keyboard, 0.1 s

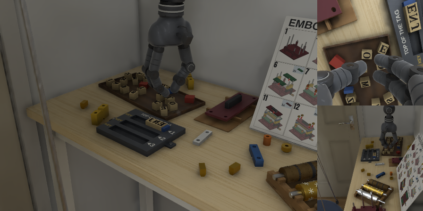R 19 356 864, -4 100 -1, -90 -4 -43, 11, tips 0 -17 177, 15 16 178, -15 16 178. Base. Camera 423, -1 43 90, 100 2 0

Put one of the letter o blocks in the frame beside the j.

> r1
